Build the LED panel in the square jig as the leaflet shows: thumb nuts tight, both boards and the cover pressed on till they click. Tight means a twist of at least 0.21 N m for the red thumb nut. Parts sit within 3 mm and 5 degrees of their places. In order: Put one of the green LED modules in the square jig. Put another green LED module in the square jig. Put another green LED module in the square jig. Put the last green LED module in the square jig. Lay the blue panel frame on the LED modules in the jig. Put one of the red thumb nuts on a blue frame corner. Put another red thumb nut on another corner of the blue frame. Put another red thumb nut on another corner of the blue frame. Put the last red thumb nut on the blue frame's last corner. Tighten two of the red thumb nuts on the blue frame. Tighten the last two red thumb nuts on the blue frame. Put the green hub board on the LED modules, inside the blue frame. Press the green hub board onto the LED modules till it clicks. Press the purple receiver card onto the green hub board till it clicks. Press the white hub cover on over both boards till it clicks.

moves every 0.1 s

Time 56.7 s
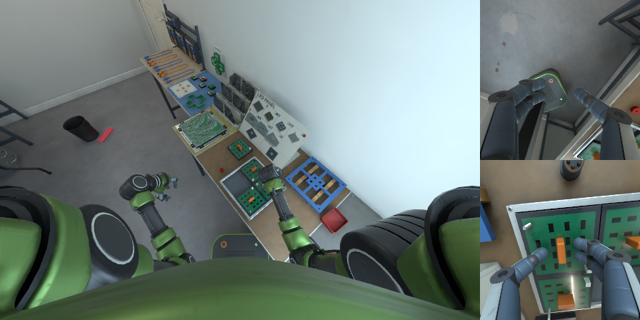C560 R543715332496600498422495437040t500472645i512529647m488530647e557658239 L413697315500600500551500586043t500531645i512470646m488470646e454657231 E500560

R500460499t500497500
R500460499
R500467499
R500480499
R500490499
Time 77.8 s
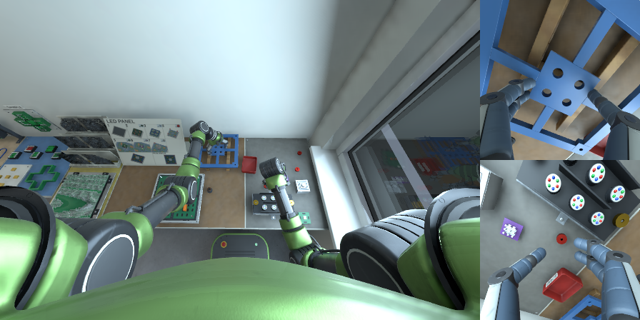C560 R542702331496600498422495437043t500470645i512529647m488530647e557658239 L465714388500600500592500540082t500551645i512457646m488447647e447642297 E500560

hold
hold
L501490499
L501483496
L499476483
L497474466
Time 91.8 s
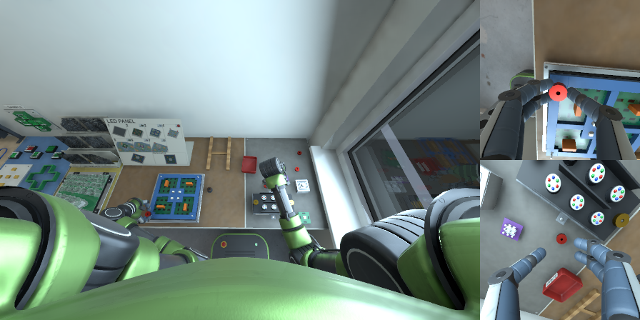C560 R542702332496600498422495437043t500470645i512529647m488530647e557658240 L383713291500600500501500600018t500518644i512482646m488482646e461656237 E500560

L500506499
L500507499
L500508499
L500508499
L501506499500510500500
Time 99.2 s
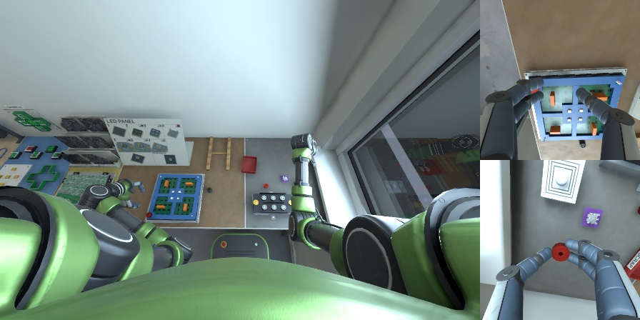C560 R585700358501600501405501469019t500481645i512516646m488516646e558655267 L376697307500600500515500599049t500533645i512467647m488467646e444658244 E500560

R433482467499480501500 L472498499500493501500
R427492464499478501500 L482498498
R424497462499477500500 L491499499
R423500463500477500500
R423500463500477501500
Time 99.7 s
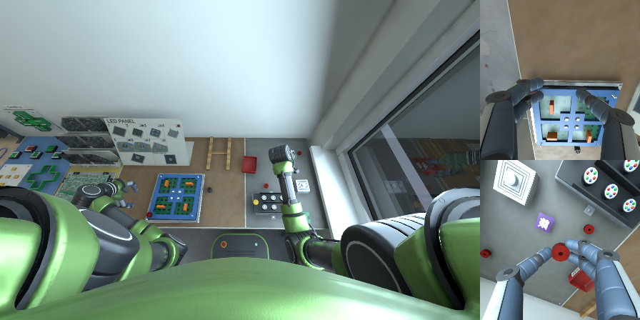C560 R552696343501600500420501440019t500481645i512516646m488516646e555658251 L368697307500600500509500600049t500533645i512467647m488467646e440658247 E500560

R422501463500477501500
R422500463500477501500
R422500462499477501500
R422500462499477501500
R422501463499477501500
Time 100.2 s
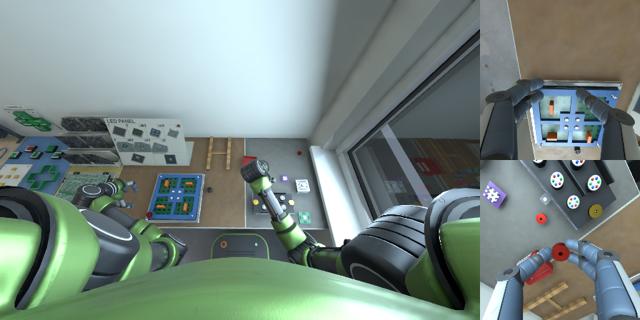C560 R521695328501600500443501418019t500481645i512516646m488516646e556658243 L368697307499600500509500600049t500533645i512467647m488467646e440658247 E500560

R422501463500477501500
R422500463500477501500
R422500463500477501500
R422500462499477502500
R422500462499476502500
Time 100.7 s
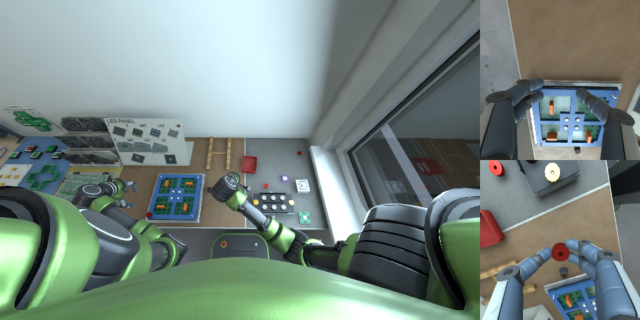C560 R489696314501600500473501404019t500481645i512516646m488516646e553658246 L368697307499600500509500600049t500533645i512467647m488467646e440658247 E500560

R421500462499476501500
R421500463500476501500
R421500463500477501500
R421500463499477501500
R425503464499478501500
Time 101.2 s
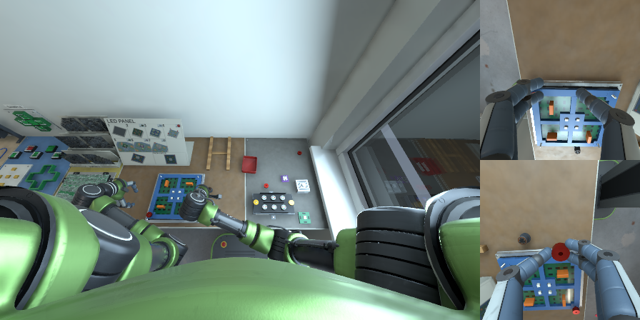C560 R457696299501600500506500400019t500481645i512516646m488516646e539656251 L368697307499600500509500600049t500533645i512467647m488467646e440658247 E500560

R431510467499480501500
R445521473500484501500
R462532481500489501500
R479535489500493501500
R491531495
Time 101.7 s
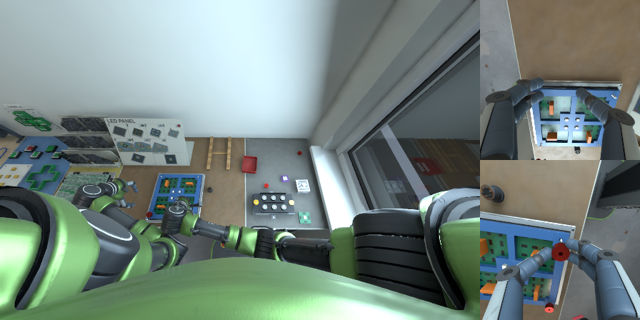C560 R439706290501600500524500403019t500481645i512516646m488516646e527653252 L368697307499600500509500600049t500533645i512467647m488467646e441658247 E500560

R497522498t500511497m500488496
hold
hold
hold
hold
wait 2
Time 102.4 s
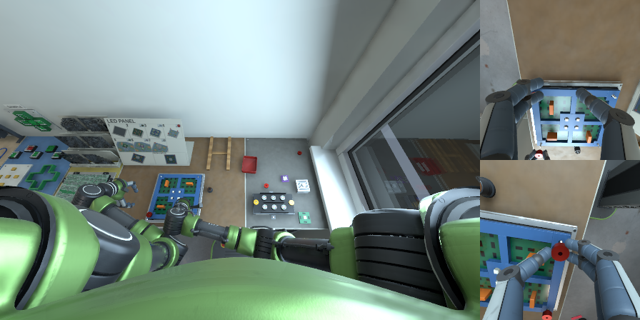C560 R438710290500600500525500403019t500480645i512516646m488516646e526653252 L368697307499600500509500600049t500533645i512467647m488467646e440658247 E500560

R502499499 L502499499
hold
L502499499
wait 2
R501501499
R501503499
R501505498
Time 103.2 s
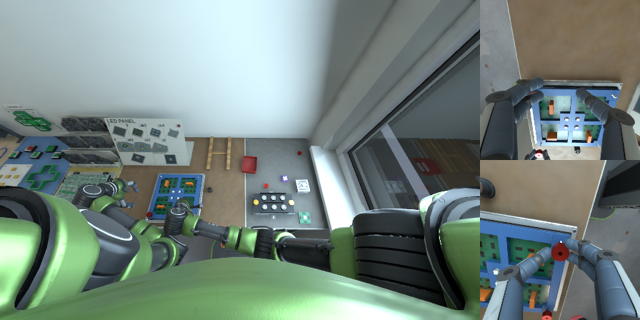C560 R438711290500600500525500403019t500480645i512516646m488516646e526653252 L368697307499600500509500600049t500533645i512467647m488467646e441658247 E500560

R501506498
R501506498
R501506499
R501506499
R501507499
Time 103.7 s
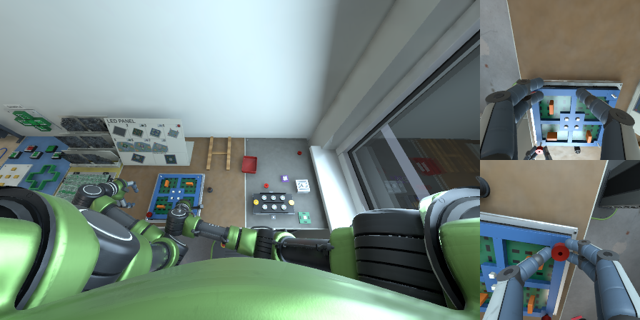C560 R438713290500600500525500403019t500480645i512516646m488516646e526653252 L368697307499600500509500600049t500533645i512467647m488467646e441658247 E500560

R501507499
R501507499
R501506499500503501500
R501504499500505501500
R501503499500505500500
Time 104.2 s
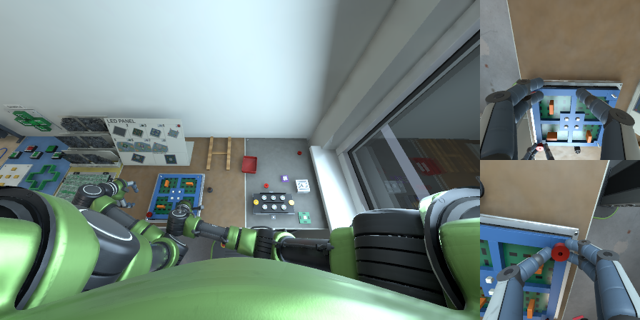C560 R438716290500600500523500403019t500480645i512516646m488516646e526653252 L368697308499600500509500600049t500533645i512467647m488467646e440658247 E500560

R501499499500499500500
hold
hold
hold
hold
hold
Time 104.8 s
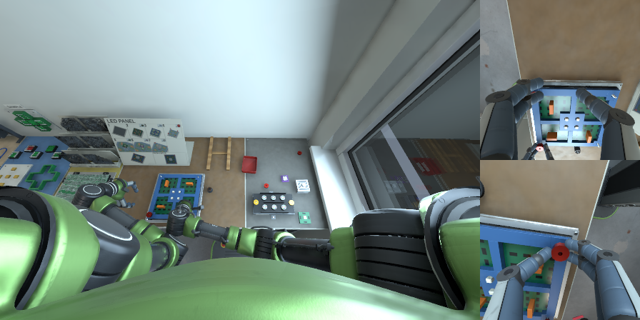C560 R438715290500600500523500403019t500480645i512516646m488516646e526653252 L368697307499600500509500600049t500533645i512467647m488467646e440658247 E500560

Rt500507498i500495499m500493498 Lt500499500i500501500m500501500
Rt500501500i500499500m500499500 Lt500495500i500504500m500504500
Rt500499500i500501500m500501500 Lt500499500i500501500m500501500
Rt500497500i500502500m500502500 Lt500494499i500505499m500505499
Rt500497500i500504500m500504500 Lt500501500i500499500m500499500
Rt500494500i500508500m500508500 Li500499500m500499500
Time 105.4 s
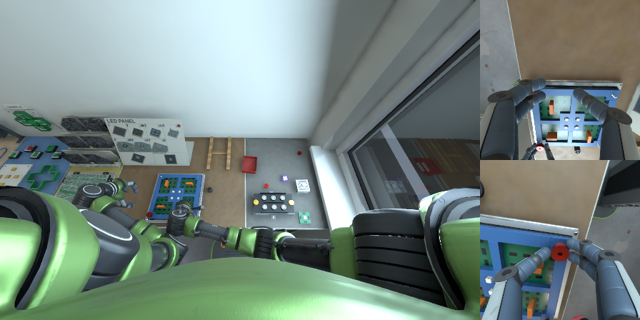C560 R438715290500600500523500403024t500477645i512518647m488518647e526653252 L368697307499600500509500600041t500529645i512471646m488471646e440658247 E500560

Rt500488500i500515500m500515500 Lt500503501
Rt500490500 Li500499500
hold
hold
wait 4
R501496499 L504499499500501500500
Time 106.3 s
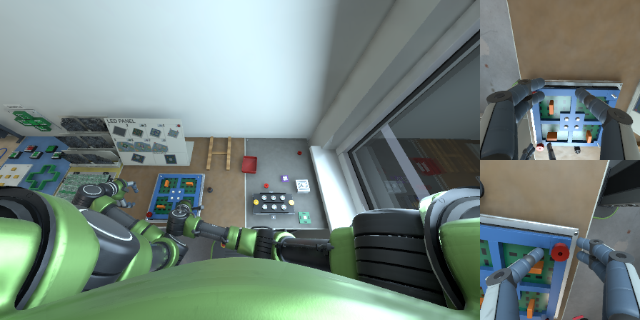C560 R438715290500600500523500403050t500466646i512533647m488533647e526653252 L368697307499600500509500600046t500532645i512469646m488469646e441658247 E500560

R501489499 L510499500500503500500
R505480500500501500500 L521500502500506500500
R514469501500504500500 L538501505500511500500
R529465502500509500500 L555501507500515500500
R550472504500515500500 L571502510500520500500
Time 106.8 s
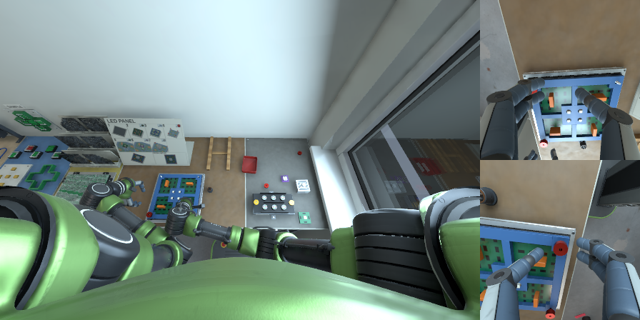C560 R442707290499600500520500402050t500466646i512533647m488533647e530654251 L379697309499600500519500598046t500532645i512469646m488469646e446658244 E500560

R568482507500521500500 L582502511500523500500
R580491508500525499500 L587503512500525500500
R584494509500527499500 L588503512500526499500
R585495509500527499500 L588503512500526499500
R584496509500527499500 L588503512500526499500
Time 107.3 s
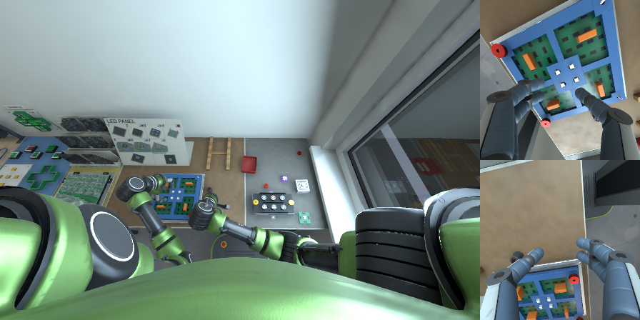C560 R471702294499600500487500401050t500466646i512533647m488533647e549658247 L412698314499600499551501586046t500532645i512469646m488469646e455657232 E500560

R584496509500527499500 L588503512501526499500
R585496509500527499500 L588503512501526499500
R585496509501527499500 L588503512501526499500
R585496509501527499500 L589503512500526499500
R585496509500527499500 L589503513500525498500
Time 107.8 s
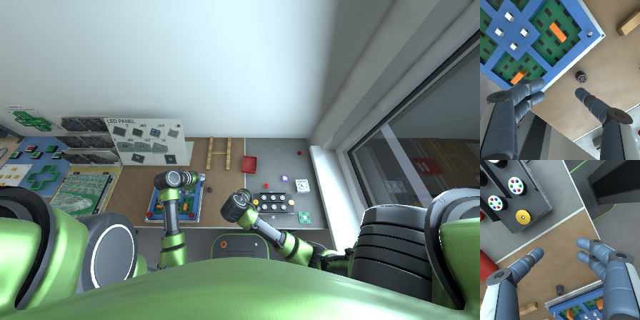C560 R506700298499600500451499413050t500466646i512533647m488533647e569657236 L448700320498600500578502562046t500532645i512469646m488469646e448656225 E500560

R585496509500527499500 L589503513500525498500
R585496509500528499500 L589504513500526498500
R585496509500528499500 L589503513500526499500
R584496509500527499500 L589503514500526499500
R584496509501527499500 L589503514500526499500
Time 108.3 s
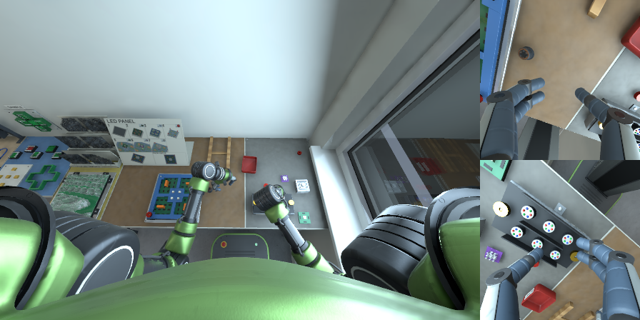C560 R540699302499600499422498438050t500466646i512533647m488533647e571653218 L483701325498600500595502530046t500532645i512469646m488469646e443658238 E500560

R584496509501527498500 L589503514500526498500
R583497508501527498500 L589503513500526498500
R578497508500525498500 L589502513500525498500
R570497507500522499500 L587503513500525499500
R559497506500518499500 L582506512500523499500
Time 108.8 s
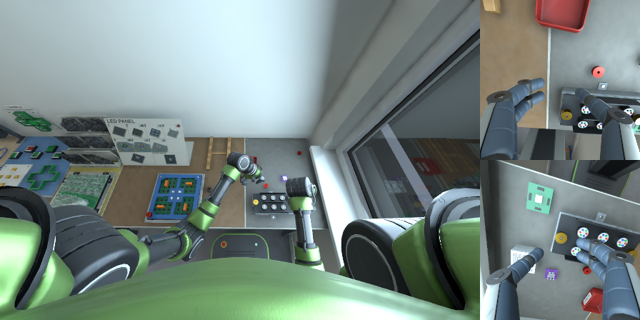C560 R572697306499600500405499470050t500466646i512533647m488533647e555653215 L519703331499600500600501494046t500532645i512469646m488469646e455656260 E500560

R548498505500515499500 L570513511500520499500
R535498504500511498500 L551525507500515499500
R523499502500507499500 L531532504500509499500
L515531502500505499500
L505523501
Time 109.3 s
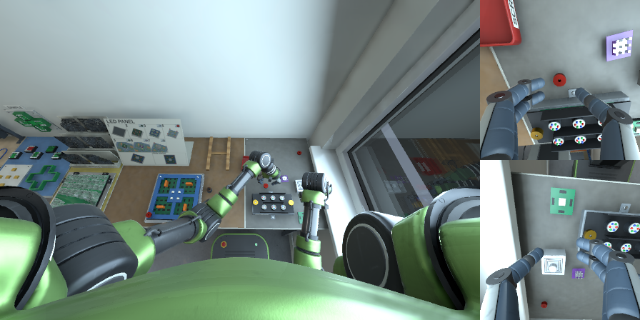C560 R586697307499600500401499485050t500466646i512533647m488533647e549655221 L539713333499600500597501474046t500532645i512469646m488469646e467651271 E500560

R500499499501501499500 L501513500
hold
hold
hold
hold
hold
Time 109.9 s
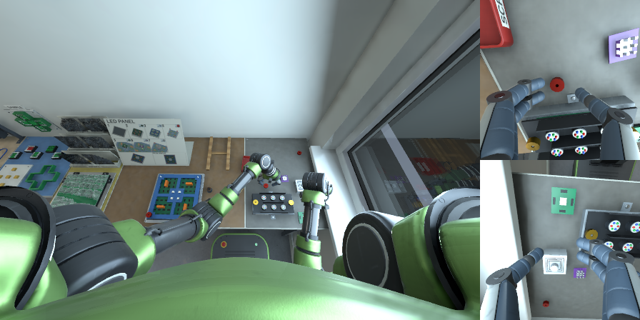C560 R587697307500600501401500486050t500466646i512533647m488533647e550655222 L540716334500600500596500473046t500532645i512469646m488469646e468651272 E500560

L498499499
R497499499 L497499499
hold
hold
hold
hold
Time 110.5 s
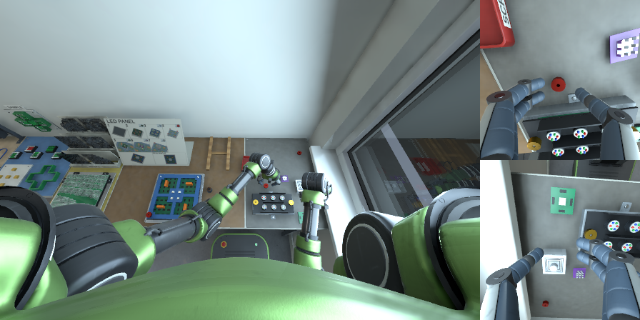C560 R587697307500600501401500486050t500466646i512533647m488533647e550655221 L539716334500600500596500473046t500532645i512469646m488469646e468651272 E500560

L498510498t500495500i500505500m500504500
L497519497
L497523497t500495500m500504500
L498520498t500495500i500505500m500504500
L498513499t500495500i500504500m500504500
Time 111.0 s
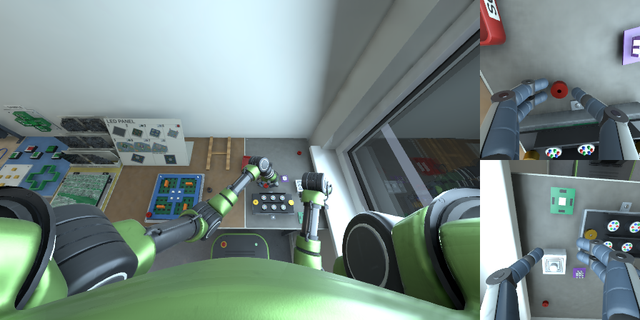C560 R586697307500600501401500486050t500466646i512533647m488533647e550655221 L538723333500600500596500473034t500526645i512475646m488474646e468651272 E500560

L499506499t500495500i500504500m500504500
Lt500495500i500504500m500504500
Lt500495500i500504500m500504500
Lt500495500i500504500m500504500
Lt500495500i500504500m500504500
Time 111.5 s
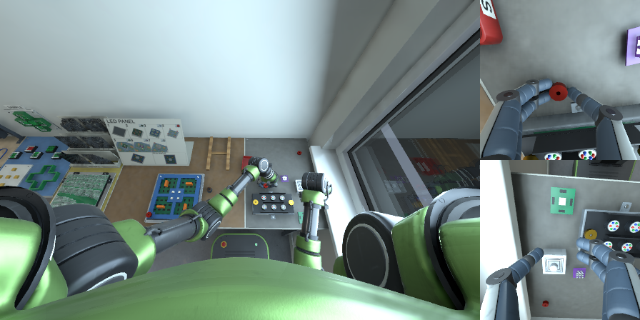C560 R586697307500600501401500486050t500466646i512533647m488533647e550655221 L538724333500600500596500473022t500519646i512480646m488479646e468650273 E500560

Lt500495500i500504500m500504500
Lt500500499i500500501m500504500
Lt500497499i500502500m500501500
Lt500492497i500506498m500505498
Lt500488496i500508497m500507498
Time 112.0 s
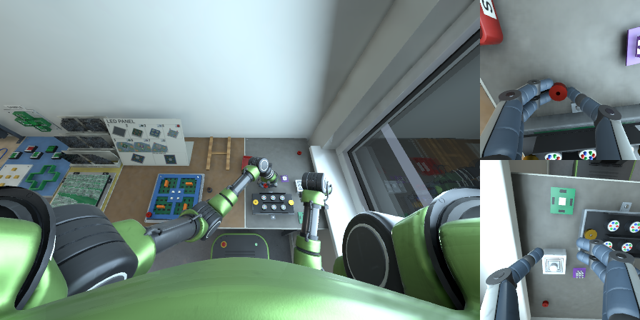C560 R586697307500600501401500486050t500466646i512533647m488533647e550655221 L538724333500600500596500473019t500518645i512481647m488481647e468650273 E500560

Lt500491497i500506498m500506498
Lt500491497i500507498m500506498
Lm500507498
hold
Lt500491497
L499495499m500508498
L499487499i500508497
L499474499t500490496m500508497
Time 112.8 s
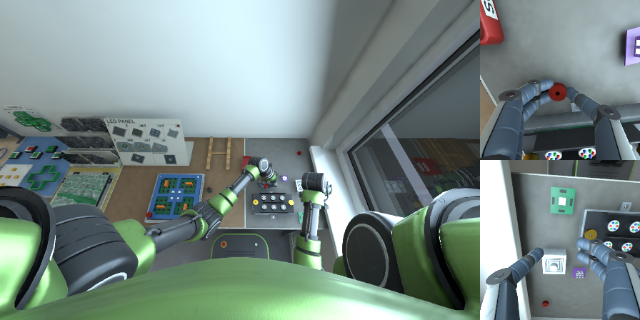C560 R586697307500600501401500486050t500466646i512533647m488533647e550655221 L538723333500600500596500473018t500516645i512482647m488481646e468651272 E500560

L499460499
L496449499500499500500m500509497
L491442500500498500500i500509497
L476445501500494500500t500489496i500510497m500510497
L457454503500490500500
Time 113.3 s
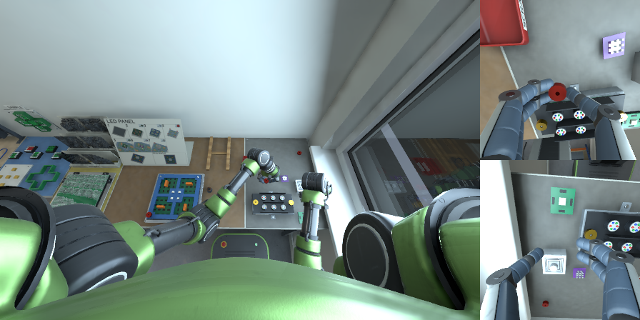C560 R586697307500600501401500486050t500466646i512533647m488533647e550655221 L536704334500600500597500476017t500516645i512482646m488481646e465652270 E500560

L437469504500485500500
L423483504500482500500
L416493505500480500500
L413498505500479501500
L413500505500479501500
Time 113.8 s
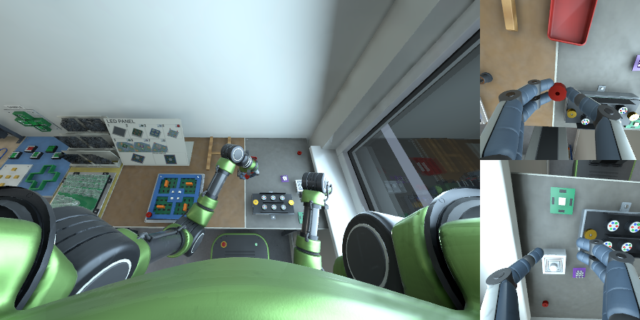C560 R587696307500600501401500486050t500466646i512533647m488533647e550655221 L507696336501600500600499500017t500516645i512482646m488481646e452656259 E500560

L413501505500479501500
L413501506500479501500
L413500506500479501500
L413500506500479501500
L413501506500479501500
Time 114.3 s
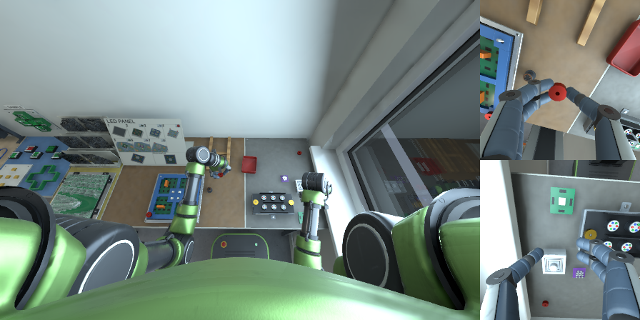C560 R587696307500600501401500486050t500466646i512533647m488533647e550655222 L472696339501600500596499529017t500516645i512482646m488481646e445658249 E500560

L412501506500479501500
L412501506500479501500
L412501506500479501500
L412500506500479501500
L412500506500479501500
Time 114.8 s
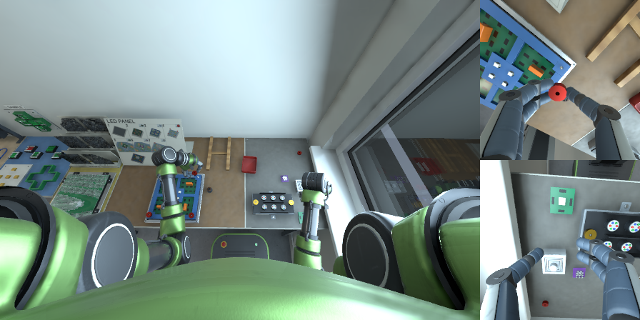C560 R587696308500600501401500486050t500466646i512533647m488533647e550655222 L436696341501600500583499556017t500516645i512482646m488481646e443658250 E500560

L412500506500479501500
L412501506500479501500
L412500506500479501500
L415504506500480501500
L421510506500481501500
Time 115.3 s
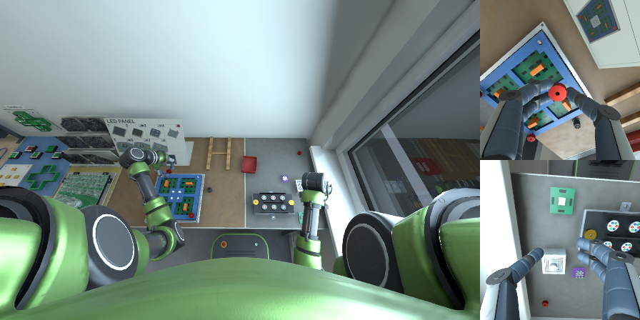C560 R587696307500600501401500486050t500466646i512533647m488533647e550655222 L401697344501600500563499578017t500516645i512482646m488481646e435656259 E500560

L436521505500485501500
L456532503500489501500
L475536502
L489531500
L496521500
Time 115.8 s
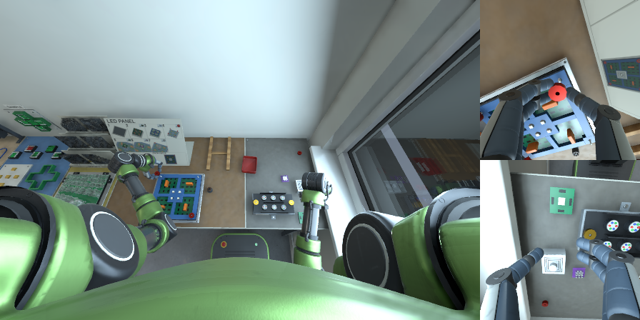C560 R587696307500600501401500486050t500466646i512533647m488533647e551655221 L383708345501600500551500586017t500516645i512482646m488481646e429654264 E500560

hold
hold
hold
hold
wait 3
L502499499
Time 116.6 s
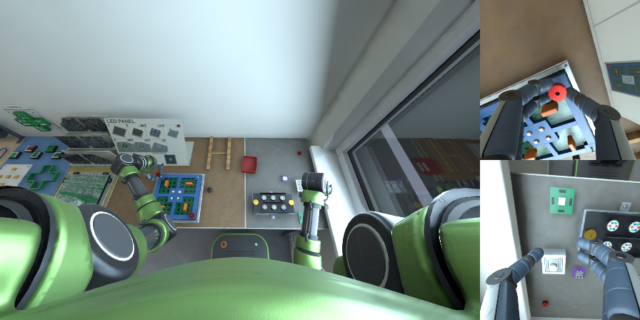C560 R587696307500600501401500486050t500466646i512533647m488533647e550655221 L383711346500600500551500586017t500516645i512482646m488481646e429654264 E500560

hold
hold
hold
L501500499
L502501499
L502503500
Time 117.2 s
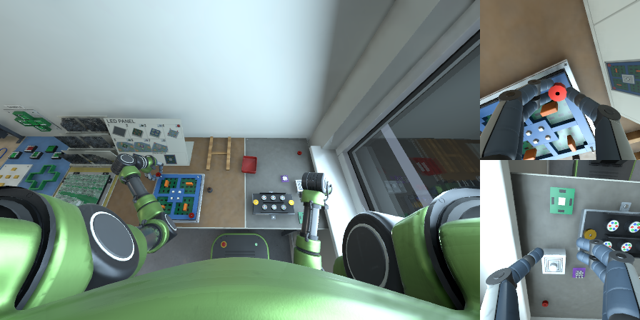C560 R587696307500600501401500486050t500466646i512533647m488533647e550655221 L383711346500600500551500586017t500516645i512482646m488481646e429654264 E500560

L502504500
L501505500
L501506500
L500506500
L500506499
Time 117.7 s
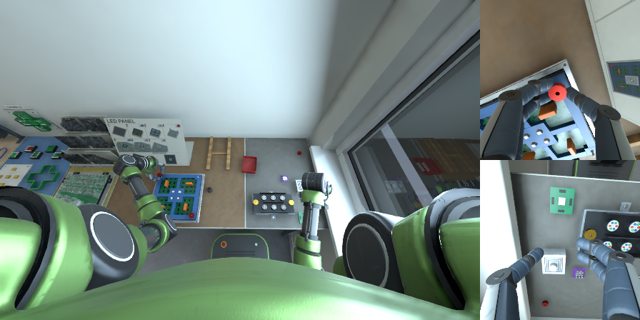C560 R587696307500600501401500486050t500466646i512533647m488533647e550655221 L384714346500600500551500586017t500516645i512482646m488481646e429654264 E500560

L500506499t500490497i500510496m500511496
L501507499
L501506499500510500500
L501503499500531500500
L502502498500551500500
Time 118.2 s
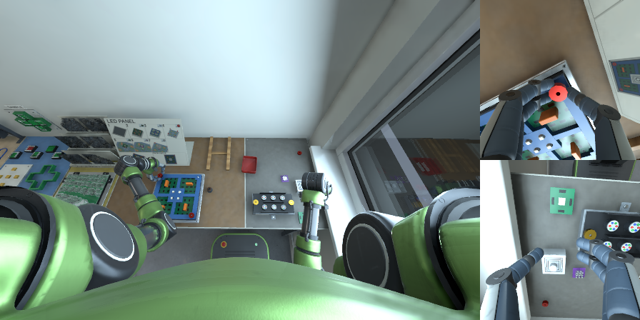C560 R587696308500600501401500486050t500466646i512533647m488533647e550655222 L383716346500600500560500580017t500517645i512483646m488482646e427654266 E500560

L502502498500564500500
L502502498500559499500
L502501498500540499500
L500500499500487500500
hold
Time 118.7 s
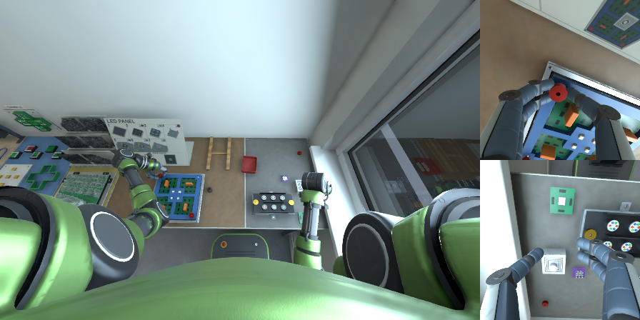C560 R587696308500600501401500486050t500466646i512533647m488533647e550655222 L384716346500600500596500529017t500517645i512483646m488482645e421650273 E500560

hold
L500500499
hold
hold
Rt500501500i500499500m500499500 Lt500493498i500505499m500506499
